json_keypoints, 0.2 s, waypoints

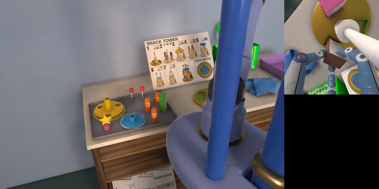R 400 -376 121, 0 0 -100, 99 11 0, 30, tips 0 -21 146, 21 13 146, -20 12 147. Base. Camera -363 517 711, 76 -39 -52, -50 -86 -7
{"arm": {"points": [399.9, -375.7, 240.8, 374.8, -378.4, 120.8, 424.8, -373.0, 120.8], "thumb": [0.0, -20.6, 146.0], "index": [21.5, 13.3, 146.1], "middle": [-20.2, 12.3, 146.5]}, "base": [0.0, 0.0, 0.000]}

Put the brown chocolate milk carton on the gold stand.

{"arm": {"points": [397.9, -375.5, 241.0, 380.7, -377.9, 121.0, 416.2, -373.9, 121.1], "thumb": [0.0, -12.4, 142.9], "index": [7.0, 6.8, 140.0], "middle": [-5.2, 6.2, 139.9]}, "base": [0.2, 0.0, 0.000]}
